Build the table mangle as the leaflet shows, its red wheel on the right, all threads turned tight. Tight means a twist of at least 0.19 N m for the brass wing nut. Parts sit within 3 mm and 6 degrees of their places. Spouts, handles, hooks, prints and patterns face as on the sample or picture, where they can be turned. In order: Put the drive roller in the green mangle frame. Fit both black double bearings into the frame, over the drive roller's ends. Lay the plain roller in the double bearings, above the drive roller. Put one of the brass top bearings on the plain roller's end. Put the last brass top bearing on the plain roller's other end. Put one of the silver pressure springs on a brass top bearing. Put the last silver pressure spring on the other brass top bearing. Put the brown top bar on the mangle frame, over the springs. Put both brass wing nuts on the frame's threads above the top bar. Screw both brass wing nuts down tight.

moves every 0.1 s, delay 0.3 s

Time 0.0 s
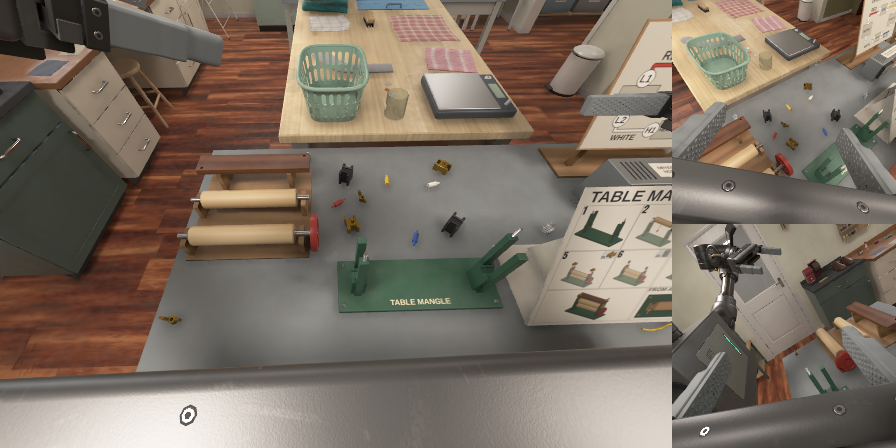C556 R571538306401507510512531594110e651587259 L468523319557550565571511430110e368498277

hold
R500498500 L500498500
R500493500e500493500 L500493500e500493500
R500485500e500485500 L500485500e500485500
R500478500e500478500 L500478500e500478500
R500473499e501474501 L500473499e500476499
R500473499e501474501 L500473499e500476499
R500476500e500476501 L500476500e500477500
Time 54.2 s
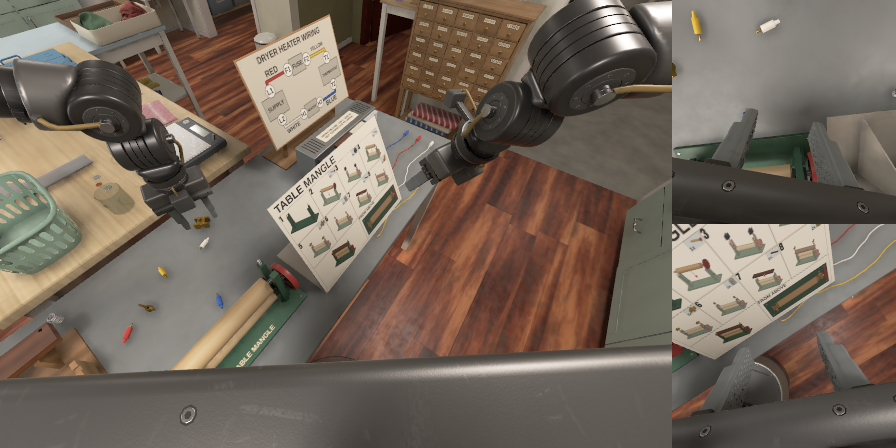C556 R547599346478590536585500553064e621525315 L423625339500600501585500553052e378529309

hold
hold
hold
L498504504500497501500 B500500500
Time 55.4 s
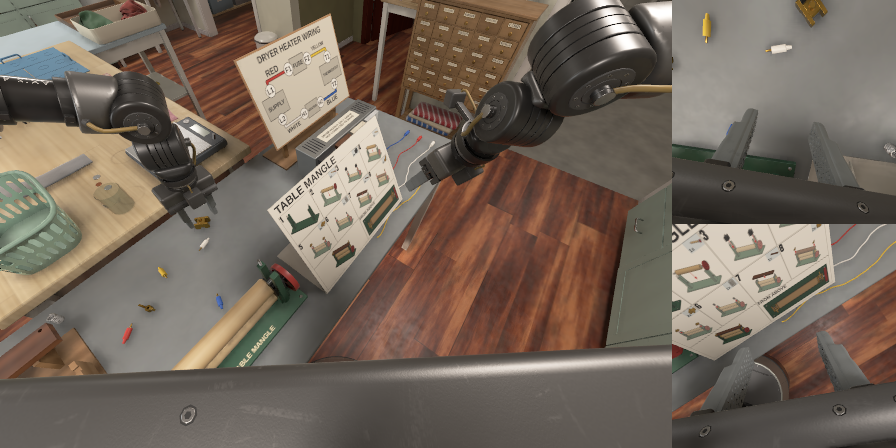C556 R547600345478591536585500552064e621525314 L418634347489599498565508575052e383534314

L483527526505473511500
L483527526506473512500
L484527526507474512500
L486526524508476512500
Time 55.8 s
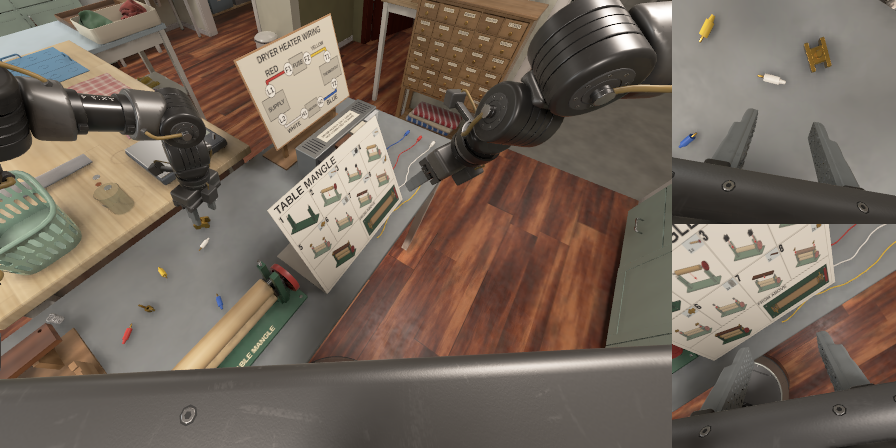C556 R547600345478591536585500552064e621525314 L411646357476597495531512594052e394543322

L487522521507479510500
L491516515506485507500
L493510510504490505500
hold
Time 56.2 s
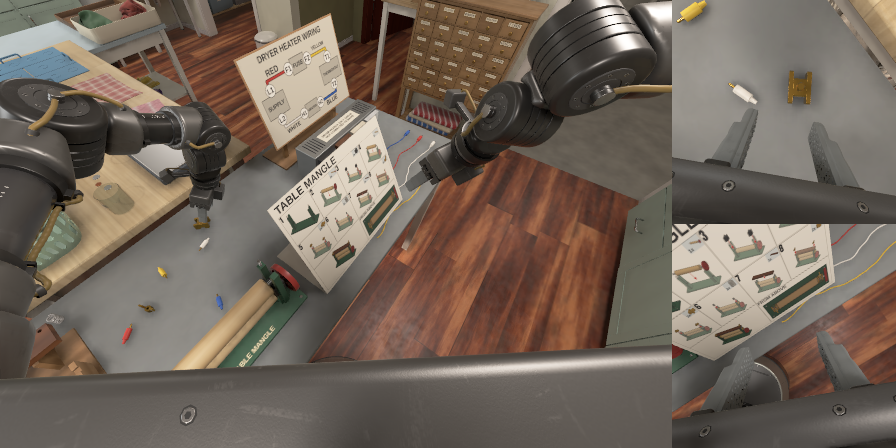C556 R547600345478591536585500552064e621525314 L405656367463593493495506600052e408556327

L499501502
hold
hold
hold
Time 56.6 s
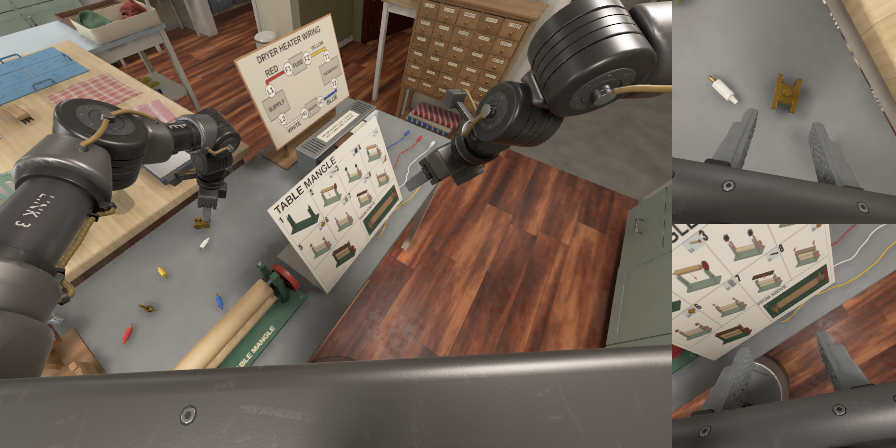C556 R547600345478591536585500553064e621525314 L403660371459591492482500598052e416564329

L498504499
L496508499
L493515498
L491519498
L490521497501500501500
L491518498
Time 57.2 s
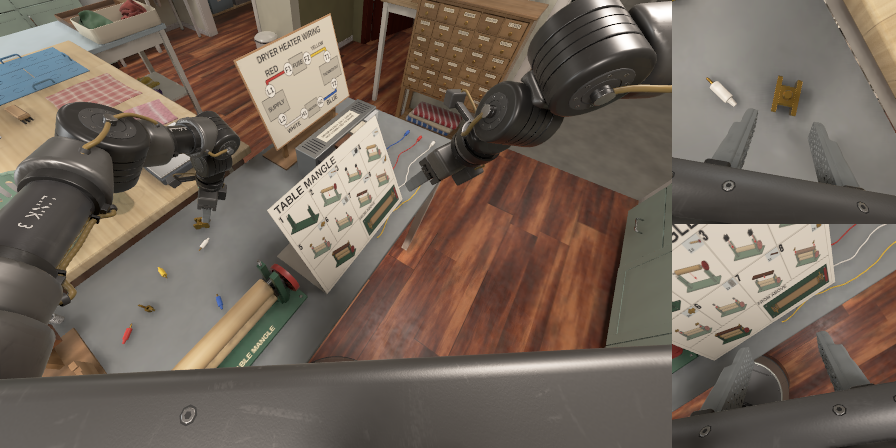C556 R547600345478591536585500553064e621525314 L402662370459591492482500598052e416565328

L494513499
L497508499
L499504500
hold
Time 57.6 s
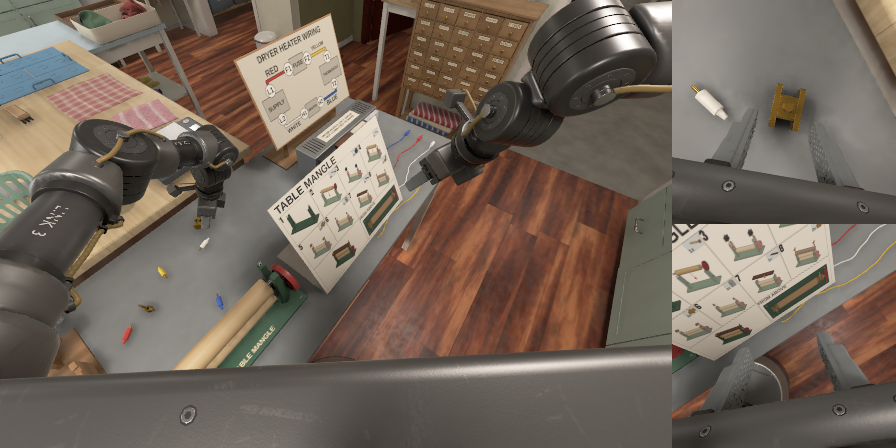C556 R547600345478591536585500553064e621525314 L398670369458590493482500598052e416571327

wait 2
L500499499500500500460
L500499499500500500460
L500500500500500500460
hold
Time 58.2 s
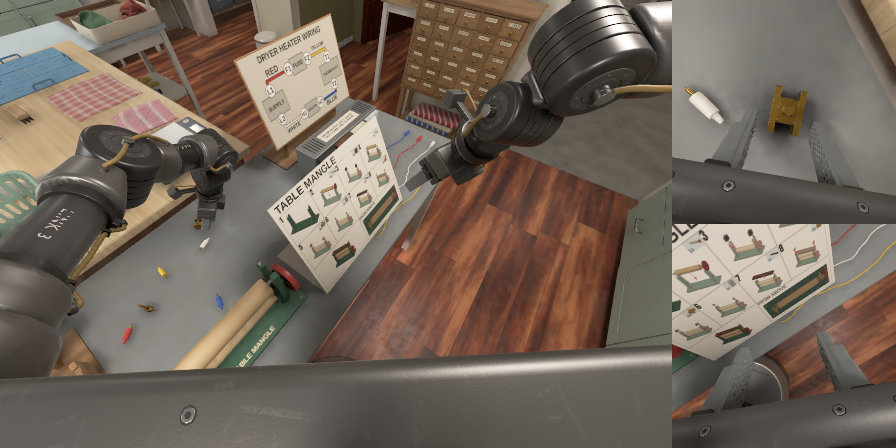C556 R547600345478591536585500553064e621525314 L398672370458590493482499598052e417573327

L500500500500500500462
hold
hold
hold
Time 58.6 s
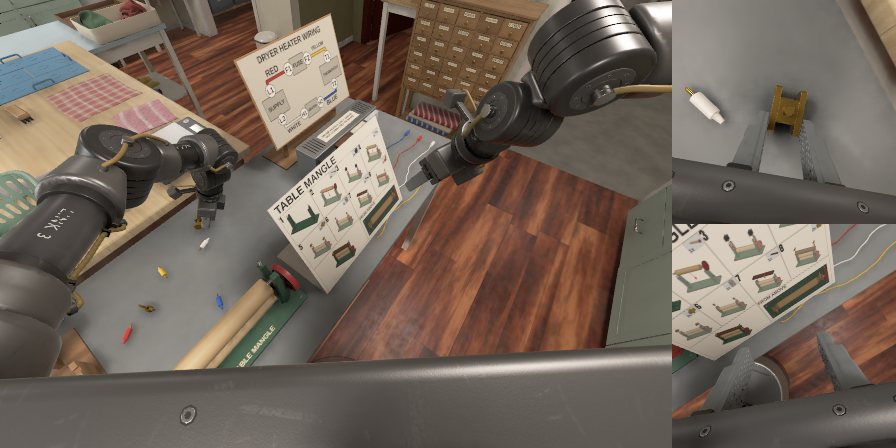C556 R547600345478591536585500553064e621525314 L398671370458590493482499598030e417573327

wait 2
L500495500
L500490499
L503478498500503499500
L507469494500506499500
L516459486500509499500
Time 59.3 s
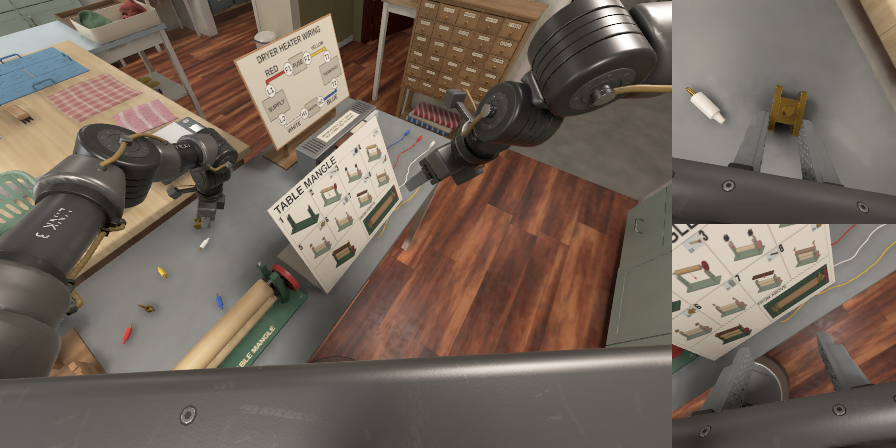C556 R547600345478591536585500553064e621525314 L398671370458590493482499598030e416572327

L525457476499511499500e475458496
Re500500500 L533457470499513498500e481458496
L538459466499514498500e492456497
L541462464499514499500e505456500
